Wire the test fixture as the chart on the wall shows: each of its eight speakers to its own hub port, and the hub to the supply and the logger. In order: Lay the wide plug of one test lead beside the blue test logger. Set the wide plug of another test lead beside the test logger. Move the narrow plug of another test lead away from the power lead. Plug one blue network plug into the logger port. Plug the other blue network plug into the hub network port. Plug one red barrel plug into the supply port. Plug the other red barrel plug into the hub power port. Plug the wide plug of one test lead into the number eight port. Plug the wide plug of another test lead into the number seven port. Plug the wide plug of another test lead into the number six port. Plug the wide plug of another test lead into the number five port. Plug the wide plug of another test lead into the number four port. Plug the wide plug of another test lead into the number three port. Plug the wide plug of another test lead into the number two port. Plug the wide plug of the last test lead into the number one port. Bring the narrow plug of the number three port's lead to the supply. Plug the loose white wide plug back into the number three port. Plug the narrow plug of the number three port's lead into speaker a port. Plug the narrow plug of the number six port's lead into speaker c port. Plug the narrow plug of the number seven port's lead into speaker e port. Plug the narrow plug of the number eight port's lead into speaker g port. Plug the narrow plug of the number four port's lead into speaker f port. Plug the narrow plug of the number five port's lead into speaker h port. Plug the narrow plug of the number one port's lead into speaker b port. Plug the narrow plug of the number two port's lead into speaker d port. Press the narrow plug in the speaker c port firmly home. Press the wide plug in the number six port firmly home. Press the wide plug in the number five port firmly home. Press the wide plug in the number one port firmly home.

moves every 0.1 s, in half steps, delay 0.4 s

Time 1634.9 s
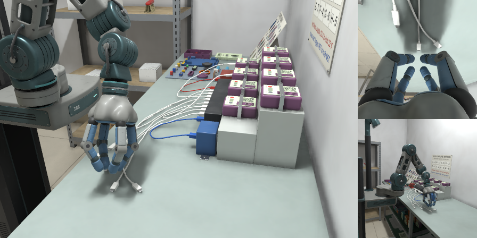C526 R461602402491590458556470423026t500478658i522500658m500523658r477500658e428487446

R504536505503500508500
R504534505502500505500
R502526501
R500518500
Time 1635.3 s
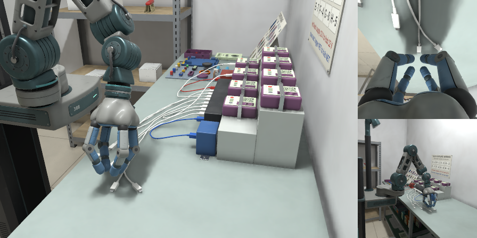C526 R462605402488591459557473423026t500478658i522500658m500523658r477500658e432488445

R500510500
R500504500
hold
hold
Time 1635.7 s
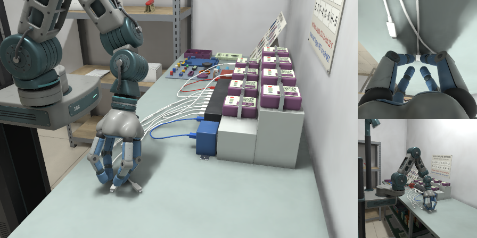C526 R462612403484590460558476422026t500478658i522500658m500523658r477500658e441492444

Rt500506500i494500500m500494500r506500500
hold
Rt500506500i494500500m500494500r506500500
Rt500506500i494500500m500494500r506500500
Rt500506500i494500500m500494500r506500500
